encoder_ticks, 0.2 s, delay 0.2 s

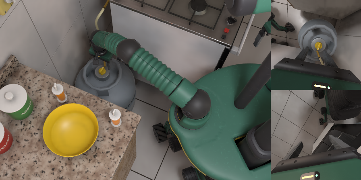R joints 11 14 -17 141 10 26 -38, 302 -323 762, 0 0 -100, -2 100 0, 110. L joints 32 76 13 63 -19 43 -62, 554 423 567, 0 -1 -100, 73 69 -1, 59. Torso joints 492. Base. Camera -261 545 2121, 37 -13 -92, -35 -94 -1
2178,2204,1850,3652,2156,2348,1616,110,2410,2915,2199,2760,1836,2542,1348,59,492,0,0,2048

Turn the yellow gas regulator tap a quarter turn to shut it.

2177,2204,1850,3652,2155,2348,1618,110,2414,2947,2206,2694,1835,2570,1321,59,492,0,0,2048
